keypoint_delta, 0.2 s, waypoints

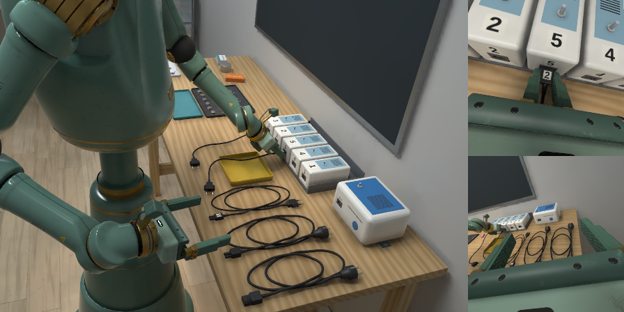R -12 590 650, 85 11 52, 52 6 -86, 110. L 211 822 1262, 66 72 23, 33 0 -94, 19. Base. Camera 859, 4 56 83, 100 -6 0

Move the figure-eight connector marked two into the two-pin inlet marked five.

R502500501500500499500500499 L502501502494498518506498482 B500500500
